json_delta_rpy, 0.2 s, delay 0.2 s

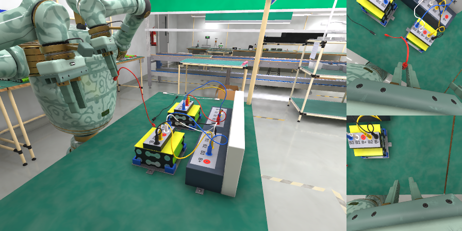R 370 -349 252, 15 2 -99, 20 -98 1, 25. L 336 -131 298, 25 6 -97, 36 -93 3, 12. Base. Camera 752 -695 431, -29 86 -41, 95 32 1

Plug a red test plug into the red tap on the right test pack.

{"left": {"position": {"x": 39.9, "y": -9.3, "z": -22.0}, "rotation": {"roll": 2.5, "pitch": -6.9, "yaw": -3.8}, "grip": 0.00}}
